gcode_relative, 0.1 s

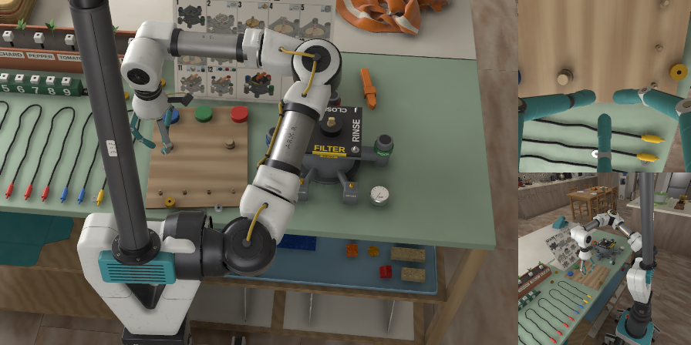R 451 32 111, 4 3 -100, -90 44 -3, 22, tips 0 -18 199, 15 9 200, -15 8 199. Base. Camera -533 -277 1411, 57 4 -82, 4 -100 -2

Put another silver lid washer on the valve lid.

G91 G1 X1.4 Y24.0 Z-7.8 A-0.3 B0.5 C-1.0 S22.3
